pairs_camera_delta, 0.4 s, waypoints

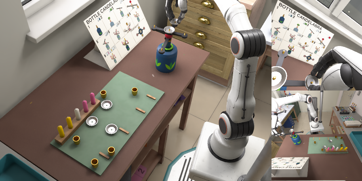R 204 -376 1551, -2 69 73, -68 -54 50, 27, tips 21 40 177, 34 86 178, 9 91 179, -14 61 79, -31 60 72. Camera 1934, 1 -66 -75

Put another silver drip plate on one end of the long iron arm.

position x=+0 y=+4 z=+3 rotation rx=+0.1 ry=+0.0 rz=+0.0 grip=-14 thumb thumb_x=+1 thumb_y=+14 thumb_z=-4 index index_x=-1 index_y=-6 index_z=-2 middle middle_x=+0 middle_y=-8 middle_z=-3 ring ring_x=+0 ring_y=+0 ring_z=+0 little little_x=+1 little_y=+0 little_z=+0
